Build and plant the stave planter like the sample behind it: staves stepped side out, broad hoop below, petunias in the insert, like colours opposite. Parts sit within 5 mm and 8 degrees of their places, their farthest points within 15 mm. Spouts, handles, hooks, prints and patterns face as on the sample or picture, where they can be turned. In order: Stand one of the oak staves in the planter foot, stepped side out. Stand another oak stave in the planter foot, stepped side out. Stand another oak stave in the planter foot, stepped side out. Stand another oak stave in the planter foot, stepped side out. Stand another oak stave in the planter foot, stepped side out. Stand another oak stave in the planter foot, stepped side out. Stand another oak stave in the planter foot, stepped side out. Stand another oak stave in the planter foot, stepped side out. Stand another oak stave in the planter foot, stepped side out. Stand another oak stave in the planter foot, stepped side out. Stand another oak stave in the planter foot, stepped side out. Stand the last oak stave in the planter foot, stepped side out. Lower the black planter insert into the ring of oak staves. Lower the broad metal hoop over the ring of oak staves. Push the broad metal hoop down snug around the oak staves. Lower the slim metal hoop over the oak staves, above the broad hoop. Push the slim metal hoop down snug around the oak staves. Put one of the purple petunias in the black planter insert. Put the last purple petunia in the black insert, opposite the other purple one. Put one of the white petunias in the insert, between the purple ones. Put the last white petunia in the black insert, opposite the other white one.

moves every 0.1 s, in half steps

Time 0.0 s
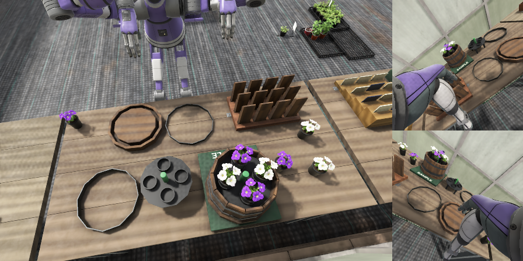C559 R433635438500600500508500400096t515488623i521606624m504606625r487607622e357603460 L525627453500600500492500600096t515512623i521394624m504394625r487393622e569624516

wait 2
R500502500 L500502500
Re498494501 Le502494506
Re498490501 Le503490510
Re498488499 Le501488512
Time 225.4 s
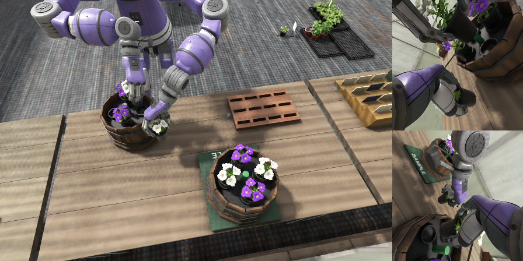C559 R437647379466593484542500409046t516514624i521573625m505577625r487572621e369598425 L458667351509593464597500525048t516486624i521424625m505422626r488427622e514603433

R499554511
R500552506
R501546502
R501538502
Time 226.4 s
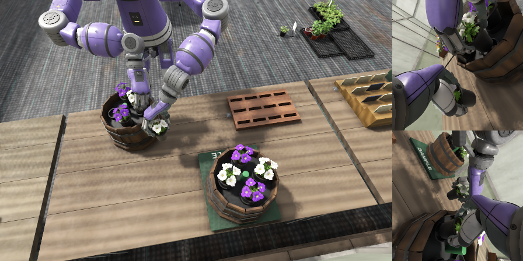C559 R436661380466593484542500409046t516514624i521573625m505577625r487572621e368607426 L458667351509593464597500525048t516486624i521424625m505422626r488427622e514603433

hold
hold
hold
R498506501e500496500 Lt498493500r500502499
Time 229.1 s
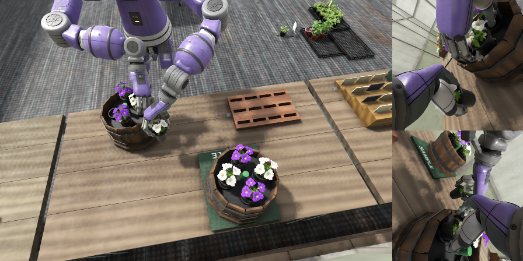C559 R438664381466593484542500409077t515500624i521593626m504592625r487593622e370608426 L458667351509593464597500525048t515486625i521424625m503422626r487427621e514603433

R522442512i500501500e515466494
R522434512i500498500e517460493
R520434511e515464496
R508434512e505464496
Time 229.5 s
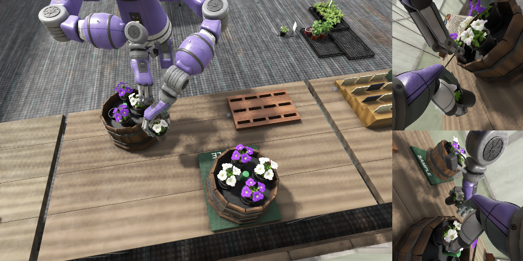C559 R442650383466593484542500409077t515501624i521593625m504592625r487593622e373601425 L458667351509593464597500525048t515486625i521424625m503422626r487427621e514603433

R491430513 L498496501500498500500
R461428509 L491476505500492500500
R434428509 L481452508500482500500
R417434508502500499500 L469430515500472500500
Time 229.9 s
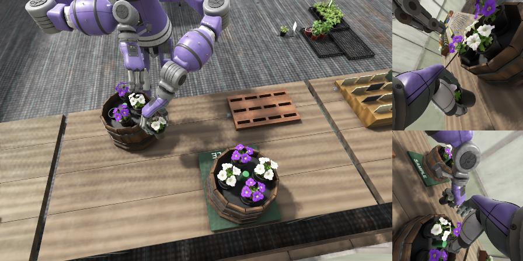C559 R435635386466593484543499409077t515501624i521593625m504592625r487593622e365593425 L456662352512593464595500531048t515486625i521424625m503422626r487427621e515599433

R412440507e419466515 L457418523500466500500
R412442505 L448414528500462500500
R412444505 L441420532500462500500
R409446503 L431426537500462500500
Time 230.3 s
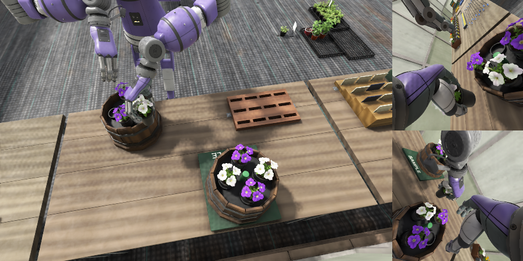C559 R415622387467593484543500410077t515501624i521593625m504592625r487593622e347587429 L446644358521592468583500555048t515486625i521424625m503422626r487427621e513587431

R409448503 L423432537501462502500e449452475
R409448503 L417442539501462502500
R407448504 L414452540500460500500
R407448504e433480549 L415466537502460499500
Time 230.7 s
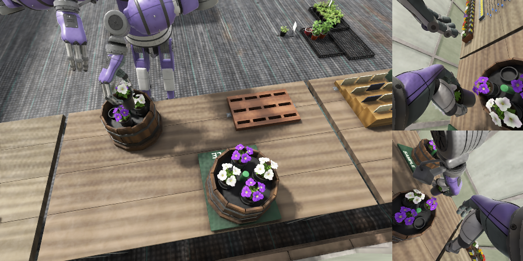C559 R395610388467593484543500410077t515501624i521593625m504592625r487593622e330583438 L429632367529593476564500577048t515486625i521424625m503422626r487427621e500578425

R407448504e438480551 L418480532502462499500
R407446504e442484552 L425500528500462500500
R407448504 L432520524500462500500
R407446504 L442544521500462500500
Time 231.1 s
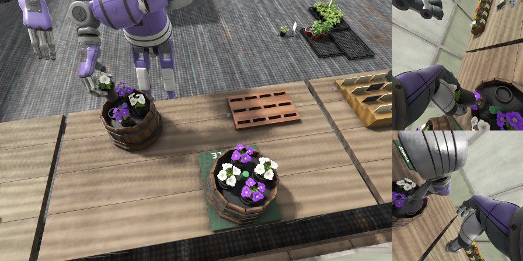C559 R375599389467593484543500410077t515501624i521593625m504592625r487593622e318580449 L413631373535593486539500592048t515486625i521424625m503422626r487427621e479575420

R409444503 L449560517500462500500e414528490
R414446504 L460578514498464501500e421540494
R420450505 L470586511498468501500e434550496
R438462503 L481582508500478500500e453550497
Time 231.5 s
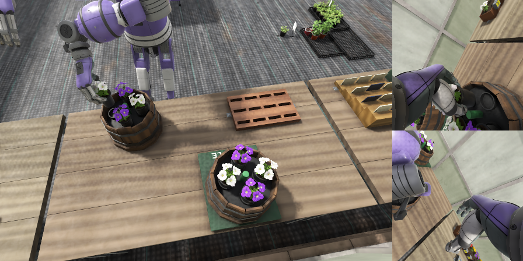C559 R356587390467593484543500410077t515501624i521593625m504592625r487593622e310578459 L403647377537593495513500599048t515486625i521424625m503422626r487427621e461584419

R461476501 L493568504500490500500e475540499
R484486501 L498550501
R496494501 L500538500
L500522500
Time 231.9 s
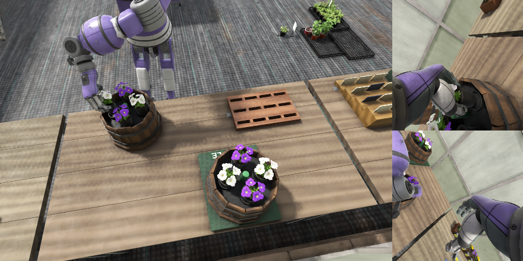C559 R351583391466593484543500410077t515501624i521593625m504592625r487593622e309578461 L402659378538593497508500600048t515486625i521424625m503422626r487427621e457591419

L500506500
hold
hold
hold
L500506500
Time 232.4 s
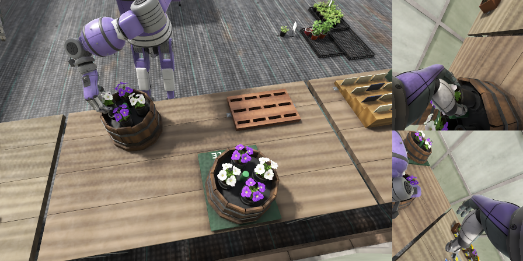C559 R351584391466593484543500410077t515501624i521593625m504592625r487593622e309578461 L402660378537593497509500600048t515486625i521424625m503422626r487427621e457592419

L501514502
L501520502
L500522500
L499522498
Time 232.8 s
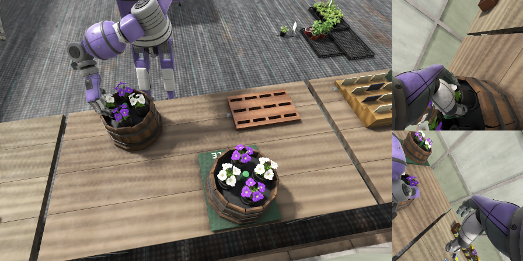C559 R351584391466593484543500410077t515501624i521593625m504592625r487593622e309578461 L402665378537593497509500600048t515486625i521424625m503422626r487427621e457594419

L501520498
L502512499
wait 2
Lt500496500i500501500m501501500r500501500
L500500500t500501500i500501500m500501500r500501500
Li500499500m500499500r500499500
Lt500502500i500498500m500498500r500498500
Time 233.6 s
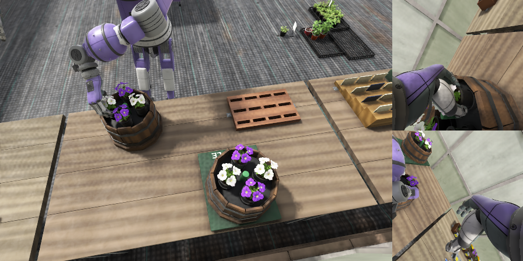C559 R351584391466593484543500410077t515501624i521593625m504592625r487593622e309578461 L403667378537593497509500600051t515487625i521423625m504421626r487426621e457596419

Lt500502500i500497500m500497500r500497500
L500498500t500503500i500497500m500497500r500497500
Lt500507500i500491500m500492500r500487500
Lt500511500i500487500m500488500r500483500
L500498500t500508500
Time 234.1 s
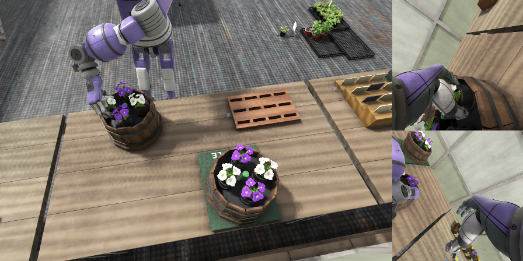C559 R351584391466593484543500410077t515501624i521593625m504592625r487593622e309578461 L403666378537593497509500600066t515494625i521414625m504413626r487414622e457596419

L498494501i500494500
L492484500m500499500
L488472501
L482454501
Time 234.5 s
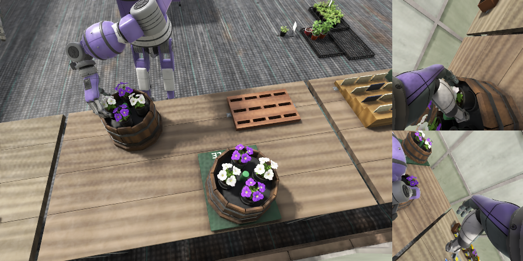C559 R351584391466593484543500410077t515501624i521593625m504592625r487593622e309578461 L401663378537593497509500600076t515499625i521408625m504408626r487408621e456594419

L476440503r501499500e488486501
L474434503e488498501
L474436503e486506502
L476430503e486498502
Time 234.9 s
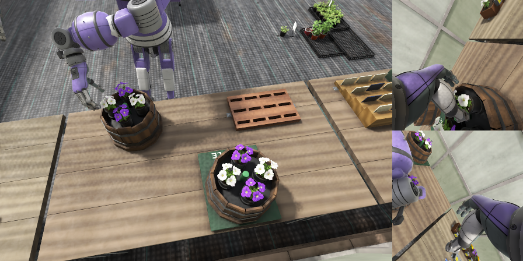C559 R351584391466593484543500410077t515501624i521593625m504592625r487593622e309578461 L396649378537593497509500600076t515499625i521408625m504408626r488407622e454593419

L482422501e487478504
L492412500500498500500e491450505
L500406500e498438507
L502428499
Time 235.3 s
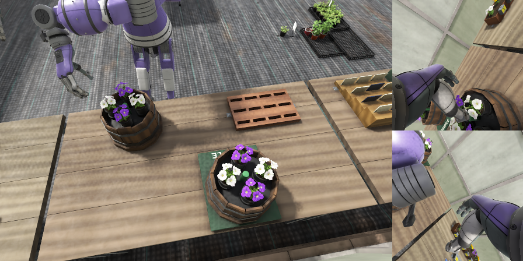C559 R351584391466593484543500410077t515501624i521593625m504592625r487593622e309578461 L393631379537593497508500600076t515499625i521408625m504408626r488407622e452584420

L502452499
L500480500
hold
L500500500
